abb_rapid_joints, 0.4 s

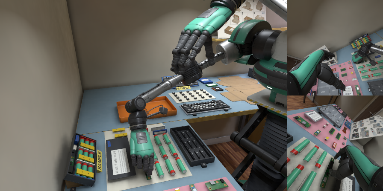R joints 68 18 -60 44 91 -65 -65, 623 -86 35, 0 0 -100, 23 97 0, 24, tips 15 20 125, 15 74 126, 6 44 74, -10 40 66, -21 39 60. L joints 97 13 -56 91 53 -110 60, 519 -9 408, 0 0 -100, -100 0 0, 96, tips 15 12 123, 21 -106 124, 4 -106 125, -13 -107 122, -28 -104 102. Torso joints 261. Base. Camera 833 347 531, -39 -82 -41, -90 44 -3
T_ROB_R: MoveAbsJ [68.3,17.8,-60.4,44.3,90.8,-65.1,-64.6], vmax, fine, tool0;
T_ROB_R: g_MoveTo 23.8;
T_ROB_R: Set_thumb [14.9,19.8,124.6];
T_ROB_R: Set_index [15.1,73.7,125.6];
T_ROB_R: Set_middle [6.2,43.5,74.5];
T_ROB_R: Set_ring [-9.9,40.2,66.1];
T_ROB_R: Set_little [-21.5,39.1,59.7];
T_ROB_L: MoveAbsJ [96.8,13.4,-55.9,91.0,52.5,-110.4,59.7], vmax, fine, tool0;
T_ROB_L: g_MoveTo 96.0;
T_ROB_L: Set_thumb [15.0,12.0,123.1];
T_ROB_L: Set_index [21.1,-105.7,124.2];
T_ROB_L: Set_middle [4.0,-106.2,125.3];
T_ROB_L: Set_ring [-12.6,-106.9,121.5];
T_ROB_L: Set_little [-28.1,-104.4,102.2];
Set_torso [261.0];
Set_base [0.0,0.0,0.0];

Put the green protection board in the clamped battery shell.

T_ROB_R: MoveAbsJ [67.8,16.8,-60.2,42.3,90.8,-64.4,-66.2], vmax, fine, tool0;
T_ROB_R: g_MoveTo 23.6;
T_ROB_R: Set_thumb [14.7,19.7,124.7];
T_ROB_R: Set_index [14.8,73.9,125.6];
T_ROB_R: Set_middle [6.1,43.6,74.7];
T_ROB_R: Set_ring [-10.0,40.5,66.3];
T_ROB_R: Set_little [-21.3,39.2,59.8];
Set_base [0.1,-0.1,0.0];
